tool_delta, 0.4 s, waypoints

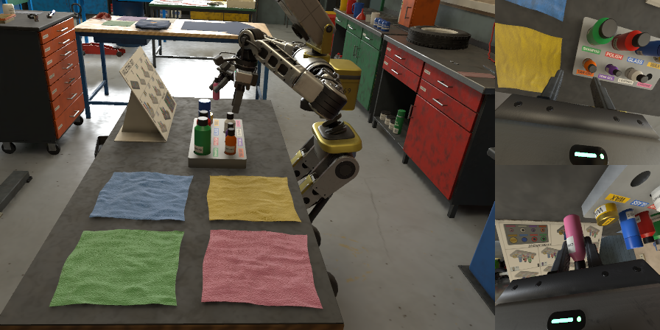R -109 513 1674, -62 64 -45, 58 0 -81, 27. L -13 432 1239, -18 98 0, -5 -1 100, 52. Base. Camera 1474, 3 46 89, 100 -6 0

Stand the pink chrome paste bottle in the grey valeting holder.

R509629529497500497495 L500500500 B500500500
